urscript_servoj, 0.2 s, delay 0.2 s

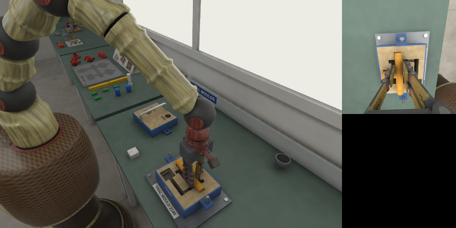R joints 69 34 16 88 3 45 -141, 269 -578 936, 2 5 -100, -94 34 0, 23. Torso joints 263. Camera -99 -801 1524, 62 51 -60, 61 -79 -5
servoj([1.1961, 0.5879, 0.2816, 1.5298, 0.0512, 0.7808, -2.4574])
rq_move(210)
set_torso([0.263])

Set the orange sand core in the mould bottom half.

servoj([1.1889, 0.5813, 0.2942, 1.5434, 0.0323, 0.7352, -2.4375])
rq_move(221)
